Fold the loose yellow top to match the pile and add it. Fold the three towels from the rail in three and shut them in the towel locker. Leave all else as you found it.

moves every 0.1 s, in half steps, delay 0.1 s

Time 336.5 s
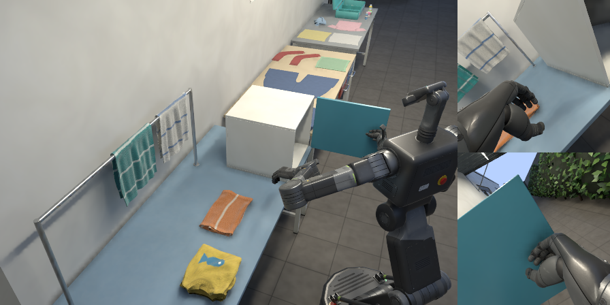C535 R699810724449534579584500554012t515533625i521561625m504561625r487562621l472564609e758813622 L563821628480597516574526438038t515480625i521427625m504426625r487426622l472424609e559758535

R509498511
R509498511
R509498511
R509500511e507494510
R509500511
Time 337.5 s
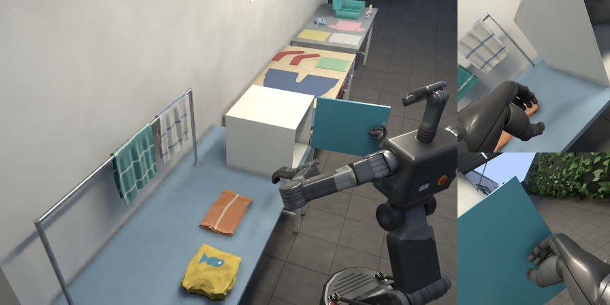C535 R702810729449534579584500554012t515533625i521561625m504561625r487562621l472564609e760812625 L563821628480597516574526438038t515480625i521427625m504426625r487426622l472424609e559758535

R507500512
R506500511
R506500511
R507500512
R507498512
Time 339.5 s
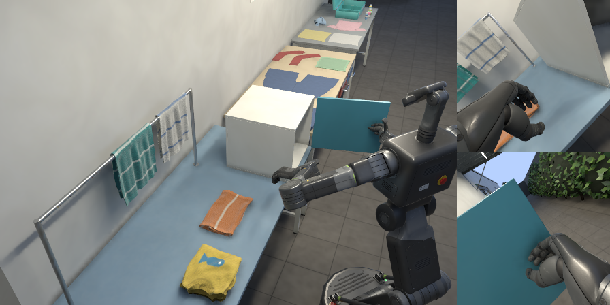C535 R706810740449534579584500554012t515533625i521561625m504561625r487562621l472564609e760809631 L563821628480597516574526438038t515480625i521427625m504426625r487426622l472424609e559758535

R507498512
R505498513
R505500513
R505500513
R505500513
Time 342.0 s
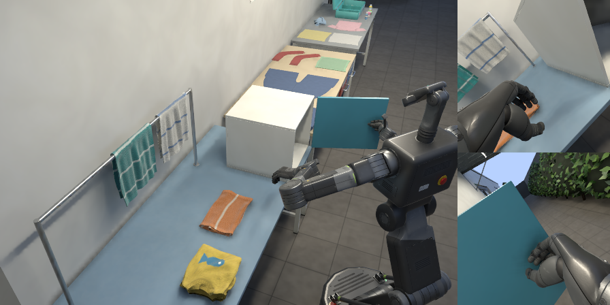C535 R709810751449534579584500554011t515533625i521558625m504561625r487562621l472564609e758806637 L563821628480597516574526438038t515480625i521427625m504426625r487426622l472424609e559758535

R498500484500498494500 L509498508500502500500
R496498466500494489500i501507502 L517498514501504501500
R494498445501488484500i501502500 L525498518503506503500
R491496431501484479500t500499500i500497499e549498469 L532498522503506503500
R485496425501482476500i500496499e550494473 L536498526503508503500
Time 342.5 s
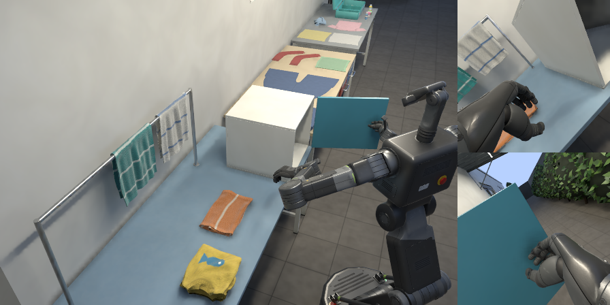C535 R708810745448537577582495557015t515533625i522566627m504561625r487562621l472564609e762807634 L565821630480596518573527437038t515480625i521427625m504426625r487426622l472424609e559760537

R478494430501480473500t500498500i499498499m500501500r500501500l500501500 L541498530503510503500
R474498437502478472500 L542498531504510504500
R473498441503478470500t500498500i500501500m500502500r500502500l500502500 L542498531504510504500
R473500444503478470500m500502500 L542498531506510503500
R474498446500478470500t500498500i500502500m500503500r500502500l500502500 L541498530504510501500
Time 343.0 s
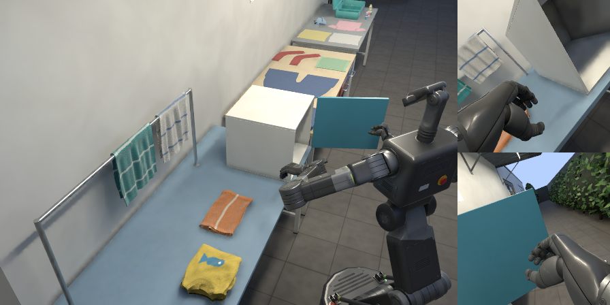C535 R703810728446548569568477569016t515531625i521562626m504562625r487563621l472565609e772805629 L574820637479595522567530433038t515480625i521427625m504426625r487426622l472424609e560766543

R473500444500478470500m500502500e530482503 L541498530504508504500
R471500446502478472500t501498500i500503500m500502500r500502500l500502500e527482506 L541498530504508504500
R471502449502480472500i500502500 L542498531504510504500
R472502451500478470500t500498500i500502500m500502500r500503500l501503500 L542498531503510503500e508516535
R470502453500478470500 L542498531503510503500
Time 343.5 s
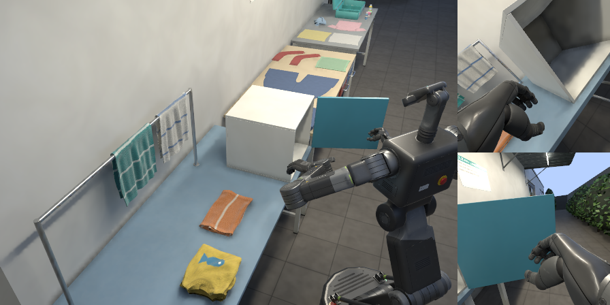C535 R696810715448560560547462579022t515529625i521565626m504565625r487565621l472567609e778802629 L584820645478594527561535429038t515480625i521427625m504426625r487426622l472424609e563773550

R470502456503478470500t500498500i500502500m500502500r500502500l500502500 L541496533506510503500
R469504457502478472500t500498500 L542496531506510503500
R469504460500478470500t500497500i500502500m500502500r500502500l500502500 L542496531506510503500
R466504463500478470500t500498500 L543496530503510503500
R466506469503478470500t500498500i500502500m500502500r500502500l500502500e494490524 L542496531503510503500
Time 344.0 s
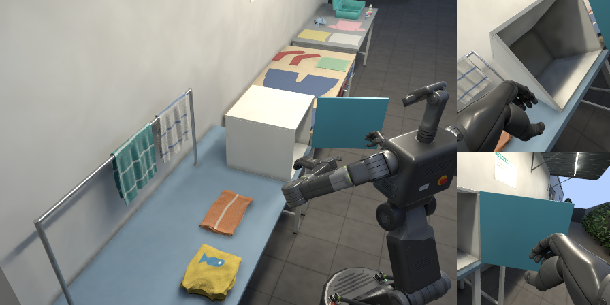C535 R689812704455572552522452585027t515526625i521568626m504568625r487568621l472570609e780799631 L594820653479592532554539425038t515480625i521427625m504426625r487426622l472424609e566777559

R467506471502480472500e489492526 L543496533504510504500
R465506476502480472500t500498500i500503500m500502500r500502500l500502500 L542498531504510504500
R464508477500478470500i500502500m500502500 L545496531504510504500
R463510481500478470500t500497500i500502500m500503500r500502500l500503500 L543496530504510501500e517510535
R461510486500478470500 L543494530504510501500
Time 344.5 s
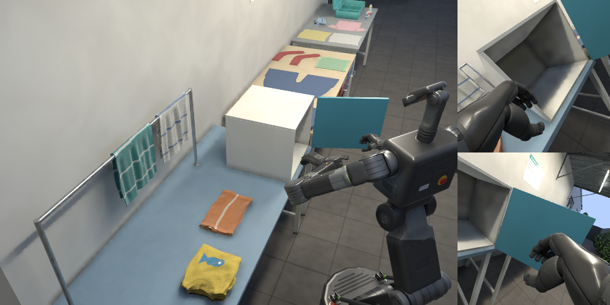C535 R681814697465581547494448585033t515523625i521571626m504571625r487571621l472573609e777798637 L604819661479591537546542422038t515480625i521427625m504426625r487426622l472424609e570782567

R462510491502478472500t500498500i500502500r500502500l500502500 L542494531506510503500
R463510496502480472500 L539496528504510504500
R467508500502484477500t500499500m500501500l500501500 L535496524503508503500
R475506501501488482500 L526496519501506501500
R483502501500490489500 L519496512503504500500
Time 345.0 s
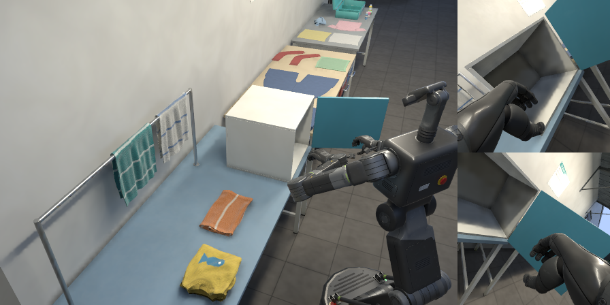C535 R673817695478587543468452582037t514521625i521573626m504573626r487574621l472576609e770797644 L614818668479589541539546420038t515480625i521427625m504426625r487426622l472424609e575785575

R492500500
L504498498
hold
hold
hold
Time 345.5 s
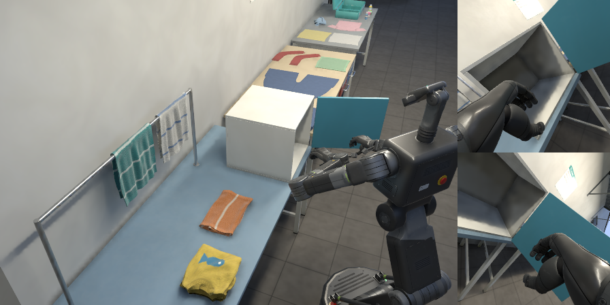C535 R671818696480589542462454580038t514520625i521573626m504574626r487574621l472576609e768797645 L617818670480588543538547420038t515480625i521427625m504426625r487426622l472424609e576785576

hold
hold
R501498496 L497498497
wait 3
L501500499
B499502505
B498505515
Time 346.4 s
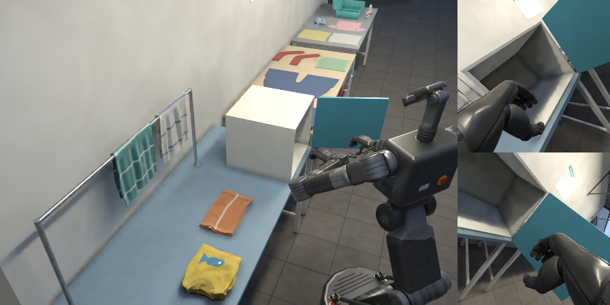C535 R671818695480589542462454580038t514520625i521573626m504574626r487574621l472576609e768797645 L616818669480588543538547420038t515480625i521427625m504426625r487426622l472424609e576785576

B496510528
B493514541
B491518552
B489522561
B488524568
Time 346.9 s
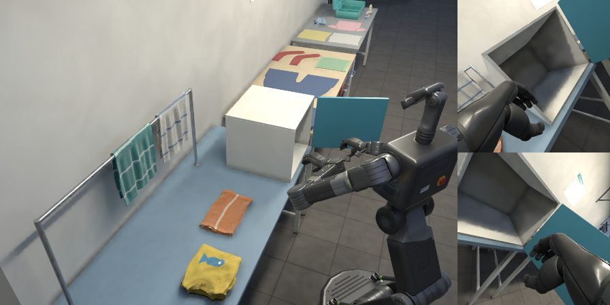C535 R653818688475589539454454576038t514520625i521573626m504574626r487574621l472576609e755797649 L602818656475588540547547425038t515480625i521427625m504426625r487426622l472424609e572785558

B487526575
B487527578
B486528580
B486527578
B487526577
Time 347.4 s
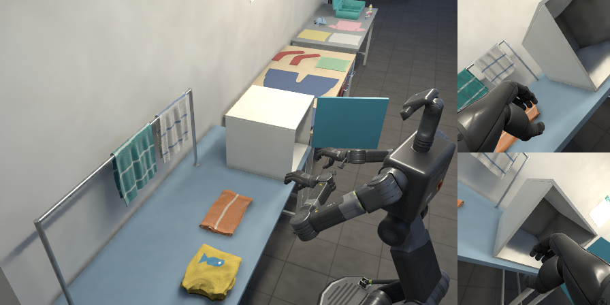C535 R615818662466589531435454560038t514520625i521573626m504574626r487574621l472576609e724797652 L574818617466588532565547440038t515480625i521427625m504426625r487426622l472424609e571786515

B488524571
B489522563
B491519554
B493515543
B495510531
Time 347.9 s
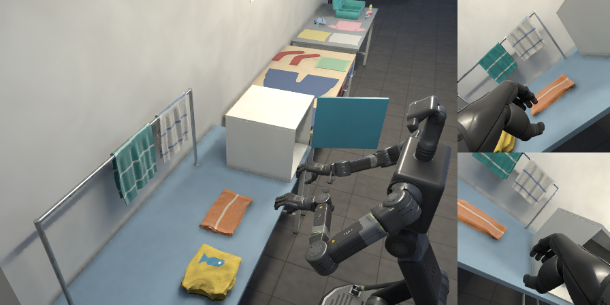C535 R587818629459589522422454543038t514520625i521573626m504574626r487574621l472576609e695797646 L558818576459588523578547458038t515480625i521427625m504426625r487426622l472424609e580785477

B497506518
R503500506500500500500 B501503507
R502500504 B510502500
B523504499
B536507500
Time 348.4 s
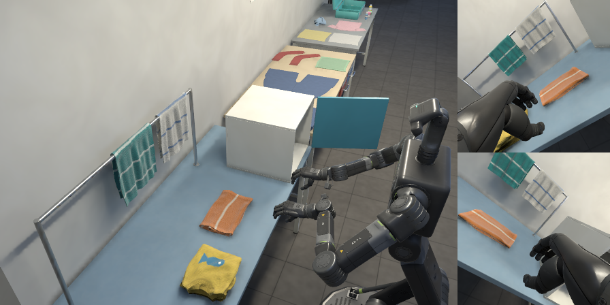C535 R581818621458589520420453538038t514520625i521573626m504574626r487574621l472576609e687797645 L555818566457588520580547463038t515480625i521427625m504426625r487426622l472424609e583786468

B547510501
B554512501
B557513501
B557513501
B552511501
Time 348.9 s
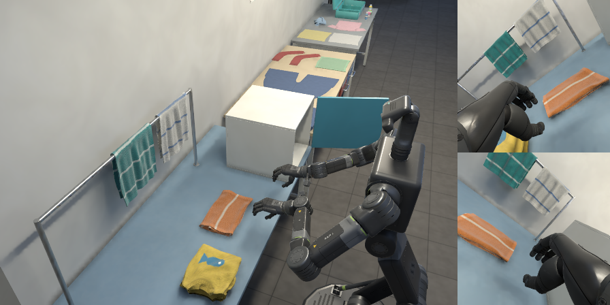C535 R555818627458589520420454538038t514520625i521573626m504574626r487574621l472576609e662797650 L530818572458588520580547463038t515480625i521427625m504426625r487426622l472424609e559785474

B545509501
B533507500
B521505500
hold
hold
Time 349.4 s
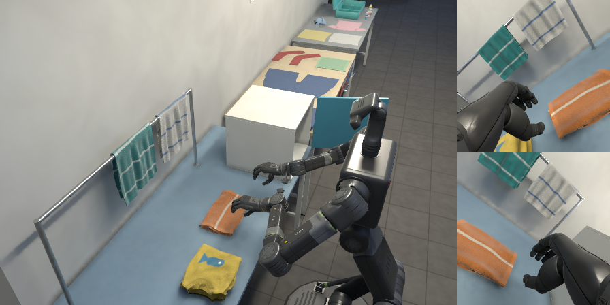C535 R534818631458589520419454538038t514520625i521573626m504574626r487574621l472576609e642797655 L508819577458588520580547463038t515480625i521427625m504426625r487426622l472424609e538786478

hold
hold
L494500503
hold
hold
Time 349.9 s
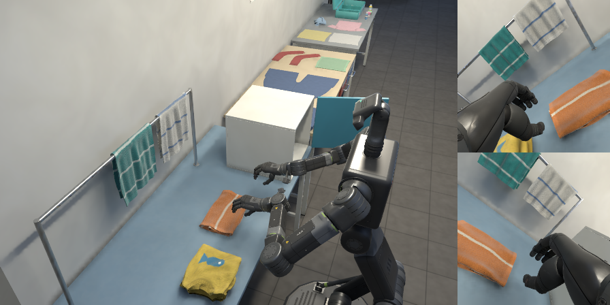C535 R535818631458589520420454537038t514520625i521573626m504574626r487574621l472576609e641797655 L509818576457588520580547463038t515480625i521427625m504426625r487426622l472424609e538785479

hold
hold
R494512500500500497500t501499500i500501500r500501500l500501500 L496512502500500497500i500499500m500499500r500499500
R483528501497500494500m500501500 L487528505497500494500t500501500l500499500
R472550501494500489500 L476550511494500489500
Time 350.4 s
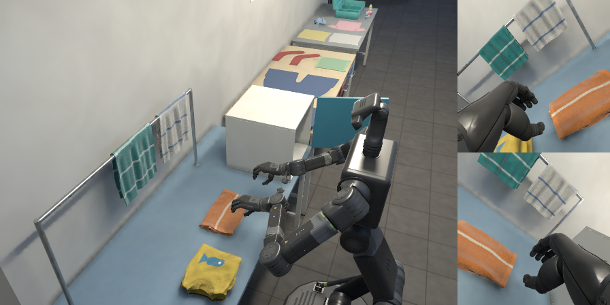C535 R534819631459589520419454537038t515520625i521574626m504574626r487574621l472576609e641797655 L509819576458588520580547463039t515480625i521426625m504426625r487426622l472424609e538786479

R463562501492500485500t500498500i500501500m500502500r501502500l500501500 L469562512492500485500t500502500i500499500m500499500r500498500
R459572503492498482500 L468570514492498482500e497504524
R459572503492498482500t500498500i500502500r500502500l500502500 L468572514491498480500i500498500m500498500l500498500
R468572502491498480500 L472570512491500480500
R473566502490498482500e461498488 L476566511491500480500i500499500
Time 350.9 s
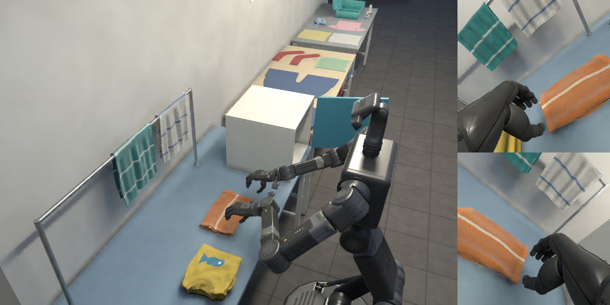C535 R526834632470594514414467539042t515518624i521575626m504576626r488576621l472578609e633799651 L502834579469594514586534461042t514482625i521425625m504425625r487424622l472422609e538787484

R482562505492500485500 L482560508492500485500
R486554506495500490500 L486554506495500490500
R492548503497500494500 L492548503497500494500
R493538502498500496500 L496538502498500496500
R497528500 L497528500498500496500
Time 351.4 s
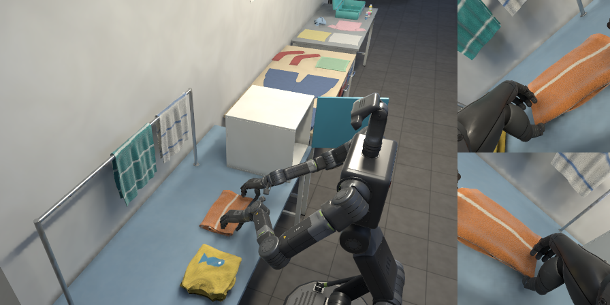C535 R521849633481598508411479540044t515518624i521576626m504576626r487577621l472579609e626800647 L498849581481598509589521460043t514482625i521424625m504423625r487424622l472421609e539789490

R499518501499500499500 L500520500
hold
hold
R501498499
hold
hold
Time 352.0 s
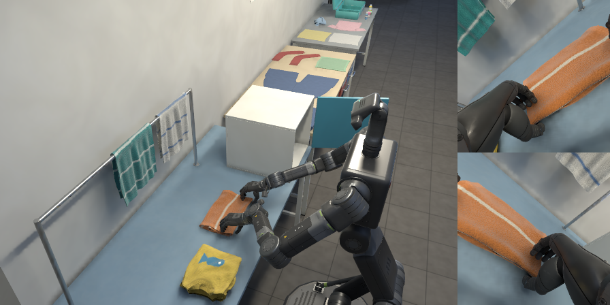C535 R520854633482598508411481540044t515518624i521576626m504576626r487577621l472579609e625801646 L498854581483598508589519459043t514482625i521424625m504423625r487424622l472421609e540791491

R503500500 L499500499
R503502500 L499502499
R500504500 L500504500
R500504500 L501504499
R500504500 L500504500
R500506500 L500504500
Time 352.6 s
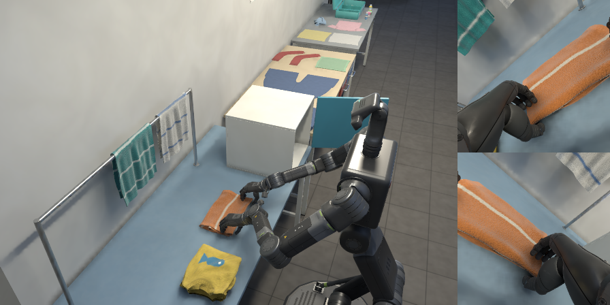C535 R520855633482598507411481540044t515518624i521576626m504576626r487577621l472579609e625801645 L497855581483598508589519459043t514482625i521424625m504423625r487424622l472421609e540791492

hold
hold
hold
L501500499
R501500499m501501500
R501502499 L500502500
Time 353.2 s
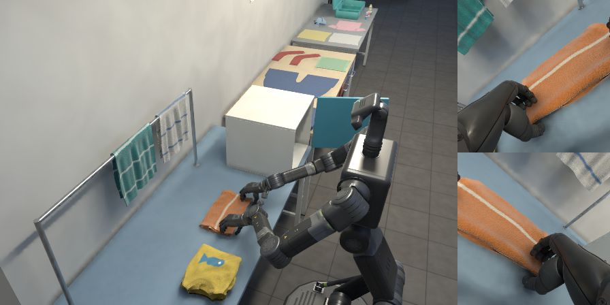C535 R520856633482598508411481540043t515518624i521576626m504576625r487577621l472579609e625801645 L497856581482598508589519459043t514482625i521424625m504424625r487424622l472421609e540791492

hold
R500502500 Lt501501500
R500504500 L501502499m501500500
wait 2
Rt500501500i500498500r500495500l500495500 L500502500t501499500i500501500r500504500l501505500
Rt501512498i500493499m500497499r500494500l500494500 Lt501489498i500506499m500503499r500505500l501506500
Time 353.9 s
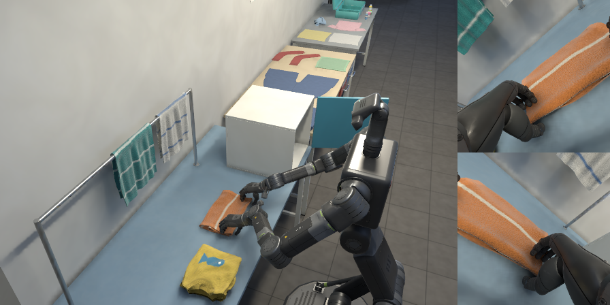C535 R520856633482598507411481540044t515517624i521576626m504576625r487577621l472579609e625801645 L497856581482598508589519459043t515482625i521424625m505424625r487424622l472421609e540791492

R499502501t502524494i500487497m500493498 L499502501t502477495i500512498m500506499l500505500
Rt503536487i499480494m500489497r500497500l500497500 Lt503465488i499519496m500510498r500503500l500503500
R499500501t503532487i499480495m500489498r500496500l500496500 L499500501t503468487i499519495m500511498r500504500l500504500
R500500500t503524489i499483495m500489498r500495500l501495500 Lt503473486i499520494m500513497r500506500l500506500
R499500501t503519490i500483494m500491498r500494500l501494500 L499502499i500519493m500511497r500506500l500506500
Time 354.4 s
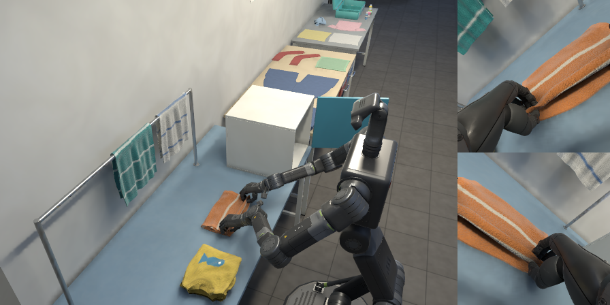C535 R519857633482598508411481540003t517546617i520562623m504566623r487570621l472571609e625801645 L496856582482598508589519459007t517455618i520436624m505432624r487430622l473428609e540792492

Rt503519490i500481494m500491498r500493500l500493500 L499502499t503479488i500520493m500510497r500506500l500505500
R497502500t503521489i500480493m500491498 L497502500t503477487i500522492m500510497r500505500l500504500
R497502500t503521488i499479493m500491498r500496500l500496500 Li499522492m500510497l500504500
R497502500t503523486i498478491m500490497r500496500l500496500 L497502500t503476486i498523492m500510497r500503499
R497502500t503524486i497477491m500490497r500496500l500496500 Lt503475485m500511496r500503499l500503500
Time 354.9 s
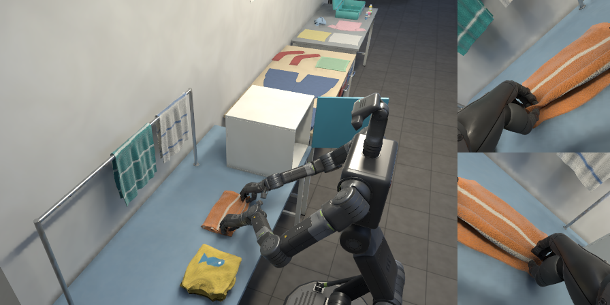C535 R519856634482598508411480540000t518547618i523561624m504560623r487560622l472562609e624801644 L496856582482598508589520459002t517454619i522436624m504437624r487438622l472437609e540791493

L497504500t503474485i499524491r500503499
R497504503t504525485i500476490r500498500 Li500525490m501511496r500503500l500502500
Rt506526485i503475490m501490497r500498500l500498500 L496502499t504473484
R497502503t505526484 Lm500511496r500503500l500502500
Rt504527484i499474489m501490496r500498500l500498500 Lt501472483i493524490m500511496
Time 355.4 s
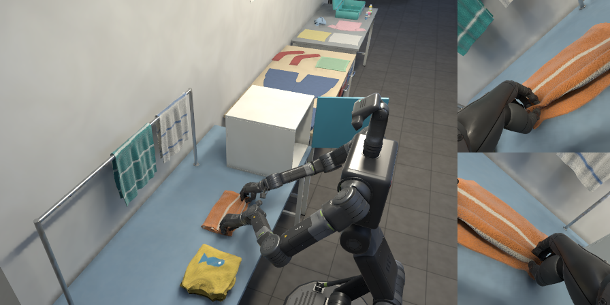C535 R518856634482598508411480540000t517547619i521561625m503558624r487557622l472558609e623801644 L495856583482598508589520459001t520454619i527438625m505439624r487441622l472440609e540791493

Rm501490496r500498500 Lm500511496
Rt505528483i501473489l501499500 Li495525490r500501500l500501500
Rm502489496r500498500l501499500 Lt504472483i501527489m501510496r500501500
Rl500499500 Lm501510496
Rt504529482i499472488m501488495r500498500l500498500 Li503528489r500501500l500501500
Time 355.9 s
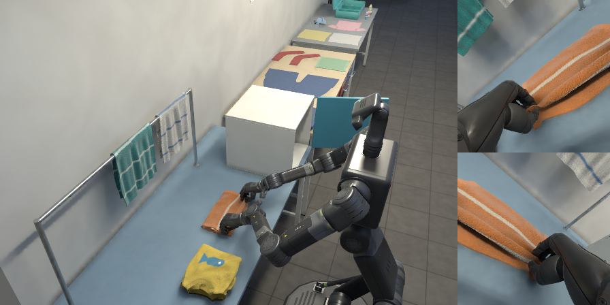C535 R518856634482598508411480540000t517547620i521561626m504558625r487554622l473556609e623801644 L495856583482598508589520459000t516453619i517436625m504441624r487443622l472442609e540791494

Lm501511496
Rt504530481 Lr501501500
Ri498472487m501488494r500499500l500499500 Lt504471482m501511495r501502500l500501500
L500504497i502528488m501511495
R501500501 L500500497
R501494501501500501500 L497494497500498500500i502529488
R500484500 L497486497500498503500
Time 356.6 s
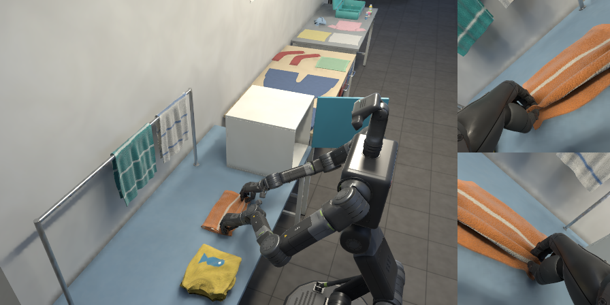C535 R518856634481598508411480540000t518547620i523561626m504556625r487552622l472554609e623801644 L495855583482598508589520459000t516453620i518436626m503441624r488445622l472444609e540791494

R500476500503500503500 L497476497503498506500
R499466501503500506500 L497468497503500506500t504470482m501512495
R499462501504500507500t503530481 L497464497503500506500l500501500
R499464501503500506500 L497466500503500506500t504470481r500501500
R499468501503500506500 L497470500503498506500i501530487
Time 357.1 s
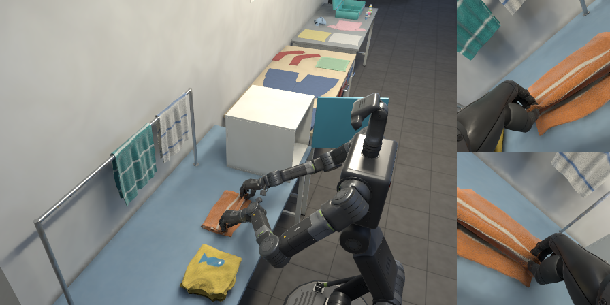C535 R517850634478597510411476540000t519547620i523561626m504556624r487552622l472554609e624800645 L494849583478597510589524460000t517453620i518436626m503441625r488446622l472444609e539790492

R499474501 L499476499502498504500m502513494
R500480500 L499480499502500504500t504470481
R500488500501500501500
hold
hold
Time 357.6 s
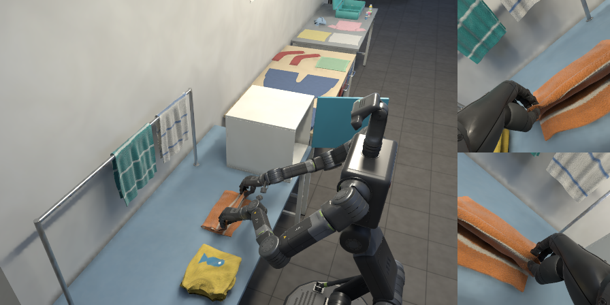C535 R516845635476596512412473539000t519548620i523561626m504556625r487552622l472554609e624800647 L493845583475596511588527461000t519453620i522436626m504441625r488446622l472444609e539790490

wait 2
R504498498 L503498500
L506498500 B501501499
R507498501 L508498500500498500500 B502503499
R507498501 L508498500 B503504499
R508498500 L508498500 B503504498
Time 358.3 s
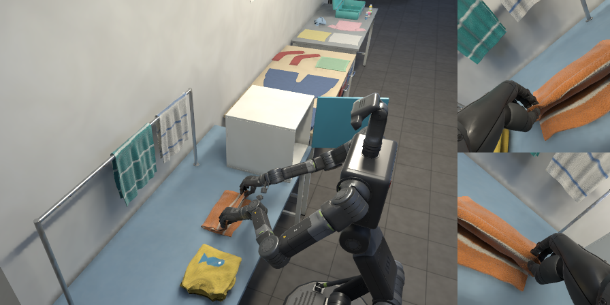C535 R517845635476596512412473540000t519548620i523561626m504556625r487552622l472554609e625800646 L493845583475596511588527461000t519453620i522436626m504441625r488446622l472444609e538790490

R510496501500498500500 L511498500 B504505498
R514496502 L517498502 B505506497
R516498504 L518498501500498500500e500500503 B506508497
R517500502 L518498501 B506508496
R517498502500498500500 L518496501 B507509496
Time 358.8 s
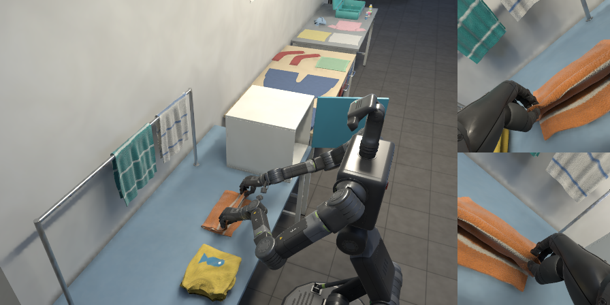C535 R517845635476596512412473540000t519548620i523561626m504556625r487552622l472554609e625800646 L493845583475596511588527461000t519453620i522436626m504441625r488446622l472444609e535791490

R518496501 L521498501500498500500 B507509496
R520498505500498500500 L526498502 B508510496
R523498505500498500500 L527498503500498500500 B509511496
R523498505 L527498503500498500500 B509512495
R523498505500498500500e520490516 L527498503500498500500 B509512495
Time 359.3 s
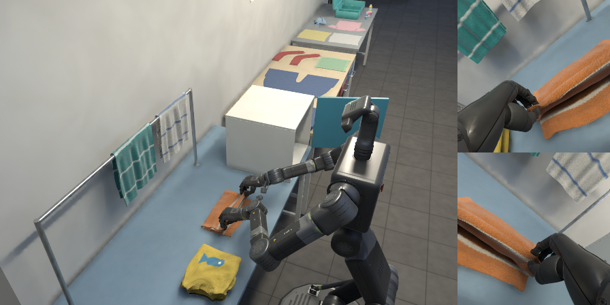C535 R516845635476596512412473540000t519548620i523561626m504556625r487552622l472554609e625799645 L493845583475596511588527461000t519453620i522436626m504441625r488446622l472444609e529792489

R524498503500496500500 L530498500500498500500 B510513495
R526496505 L531498502500496500500 B510513495
R526498505 L530498503 B510513494
R526498505500498500500 L530498503 B510513494
R528498505500496500500 L531498502500498500500 B511514494
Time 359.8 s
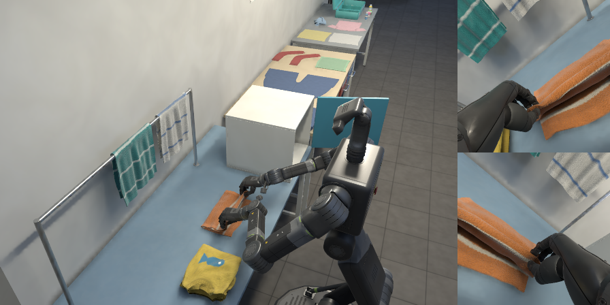C535 R516845634476596512412473540000t519548620i523561626m504556625r487552622l472554609e625797645 L493845582475596511588527461000t519453620i522436626m504441625r488446622l472444609e523794488

R528498505 L533498503500496500500 B511514494
R526498505500498500500 L533498503e506508511 B511514494
R526498505500498500500 L533498503e506506511 B511514494
R528498505500496500500 L531498502500498500500e507506510 B511514494
R526496505 L531498502500496500500 B510514494
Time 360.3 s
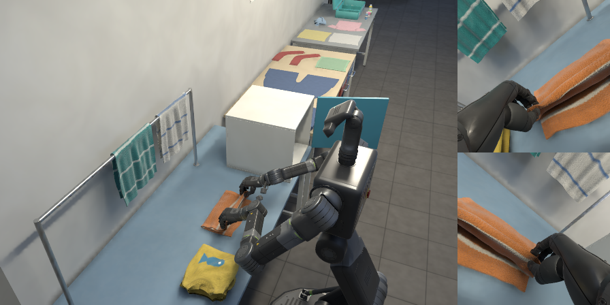C535 R516845634476596511412473540000t519548620i523561626m504556625r487552622l472554609e625796643 L493845582475596511588527461000t519453620i522436626m504441625r488446622l472444609e516796488

R526498505 L531498502 B510514494
R526498505500498500500 L531498502 B510513495
R526498505500496500500 L528498502500498500500 B510512495
R523498505 L527500503 B510512495
R523498505500498500500 L527498503500496500500 B509512495
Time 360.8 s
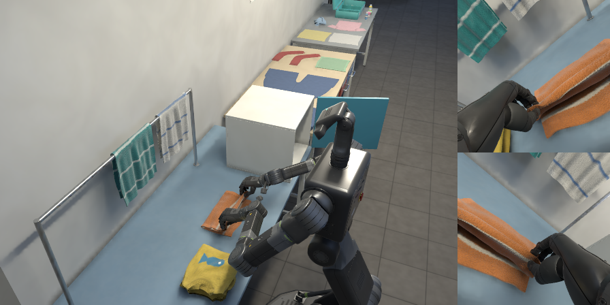C535 R516845634476596511412473539000t519548620i523561626m504556625r487552622l472554609e625793641 L493845582475596511588527461000t519453620i522436626m504441625r488446622l472444609e510799489

R521498504500498500500 L526498502 B509511495
R520496502 L524498501 B508511495
R520498502500498500500 L523498502500498500500 B508510495
R517498502 L520498499 B507509496
R517498502500498500500 L520498499 B507508497
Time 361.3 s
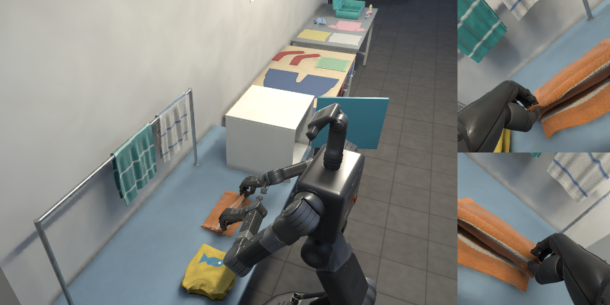C535 R516845634476596511412473539000t519548620i523561626m504556625r487552622l472554609e625791639 L493845582475596511588527461000t519453620i522436626m504441625r488446622l472444609e505801490

R514498502 L518498501 B506508497
R514498502 L516498501500498500500 B505507497
R511498500500498500500 L513498501 B504506497
R508498500 L511498500 B503505498
R508498500 L508498500e499498504 B503504499
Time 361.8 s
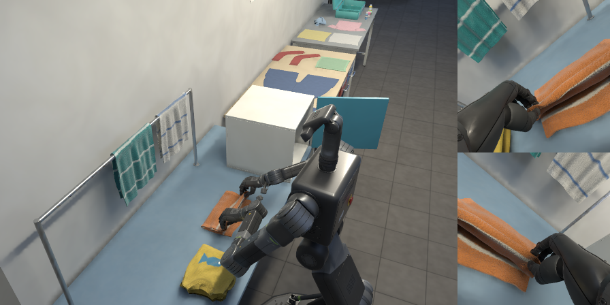C535 R516845633476596511412473539000t519548620i523561626m504556625r487552622l472554609e625788638 L493845581475596510588527461000t519453620i522436626m504441625r488446622l472444609e502803491

R506498500 L507498498e497498503 B502503499
B502502499
R501498499
hold
hold
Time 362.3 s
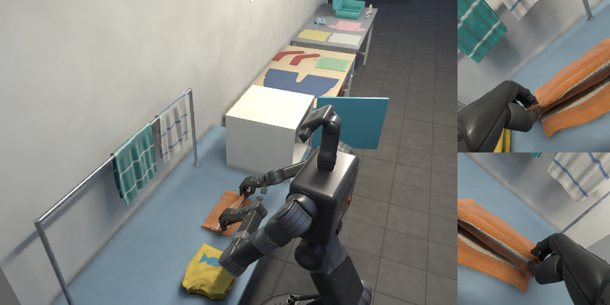C535 R516845633476596511412473539000t519548620i523561626m504556625r487552622l472554609e625788637 L493845581475596510588527461000t519453620i522436626m504441625r488446622l472444609e500802491

hold
R497488500 L497488500
R494478503 L494478503
R488464507 L488464507
R485456510 L485458510
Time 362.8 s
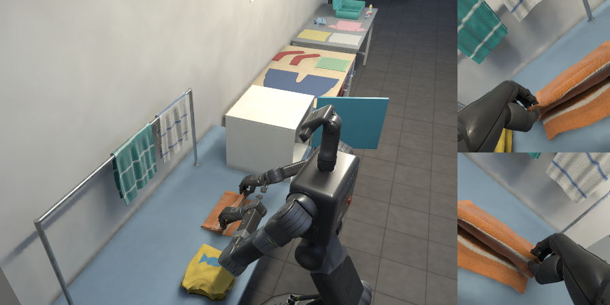C535 R516843634475596511412473539000t519548620i523561626m504556625r487552622l472554609e624787638 L492843582475596510588527461000t519453620i522436626m504441625r488446622l472444609e500802492

R478448515 L479450513
R474444516501500501500 L474446516501502501500
R471446516 L471448516e475476515
R468448517 L467448515
R464450515 L464452515
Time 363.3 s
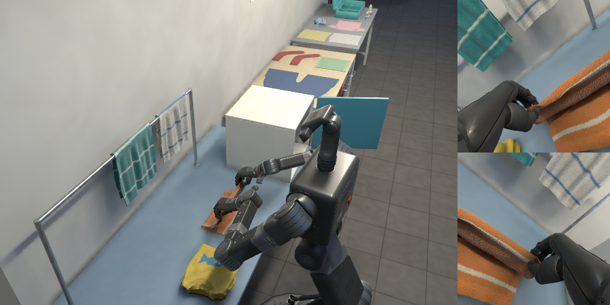C535 R510831638475596511412472539000t519548620i523561626m504556625r487552622l472554609e621784641 L487831586475596511588527460000t519453620i522436626m504441625r488446622l472444609e496798495

R461452515 L461454515
R457452517 L455454518
R454454520 L452454518
R451458520 L451458520
R448466520e452488507 L450464521e481470515
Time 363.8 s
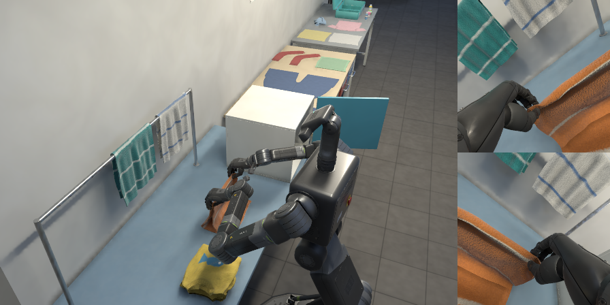C535 R499820643475596511412473539000t519548620i523561626m504556625r487552622l472554609e610781644 L475820591475596511588527460000t519453620i522436626m504441625r488446622l472444609e490791499

R448476520 L448478520e482474513
R447486521 L447486521e486478512
R451496520 L450498519e492486512
R454500517 L455500518e495486511
R464502515 L462504514
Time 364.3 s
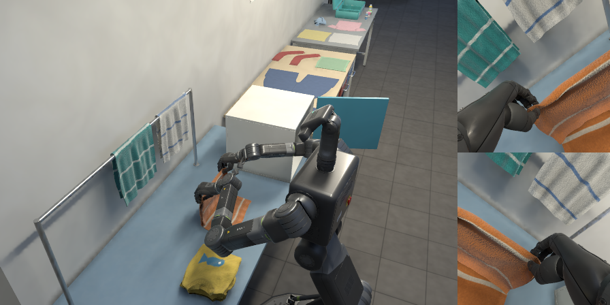C535 R487817648475596511412473539000t519548620i523561626m504556625r487552622l472554609e600780645 L464817596475596511588527460000t519453620i522436626m504441625r488446622l472444609e487787502

R473502511 L473502511
R486500503 L486500503
hold
L500498497
hold
